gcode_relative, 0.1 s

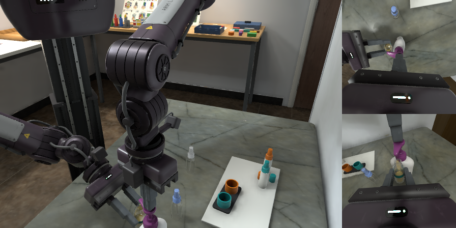R 500 18 95, 79 39 -48, 41 -91 -6, 28. L 545 29 170, 0 0 -100, 93 37 0, 0. Base. Camera 898 -110 573, -77 42 -47, 48 88 -1

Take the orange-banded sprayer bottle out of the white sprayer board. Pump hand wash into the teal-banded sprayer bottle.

T1 G91 G1 X0.0 Y0.0 Z0.0 A0.0 B0.0 C0.0 S17.8
T2 G91 G1 X0.0 Y0.0 Z0.0 A0.0 B0.0 C0.0 S0.4
